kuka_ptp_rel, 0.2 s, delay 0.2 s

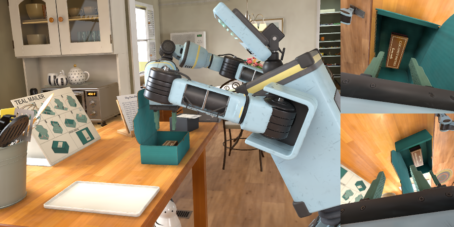R joints 134 23 -87 51 118 -96 -57, 629 -153 1147, -1 40 -91, -100 -2 1, 56. L joints 135 20 -97 90 107 -84 -10, 518 40 1043, 5 -9 -99, 98 19 3, 56. Torso joints 408. Base. Camera -120 1285 1365, 44 -88 -19, -90 -43 -5

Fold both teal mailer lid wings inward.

R: PTP_REL {A1 -0.26, A2 -0.07, A3 -0.07, A4 0.01, A5 -0.04, A6 0.15, A7 -0.01}
L: PTP_REL {A1 -0.03, A2 9.81, A3 1.99, A4 4.15, A5 1.70, A6 3.79, A7 -3.52}
SET_torso({t1 1.4})
